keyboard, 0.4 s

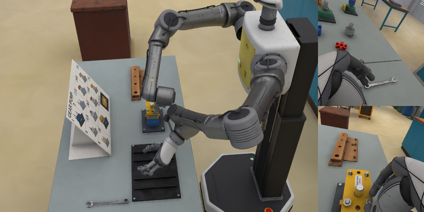R -49 1164 1296, -32 94 12, 32 -1 95, 6, tips 17 35 123, 19 67 124, 6 47 79, -11 44 70. L -97 1122 950, -78 59 23, 13 -21 97, 68, tips 12 -9 134, 26 -93 135, 7 -93 135, -11 -44 71. Base. Camera 1279, -2 66 75, 100 3 0

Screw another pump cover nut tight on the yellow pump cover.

R> d1 f3 q29 x6 thumb 1 5 0 index 0 -6 0
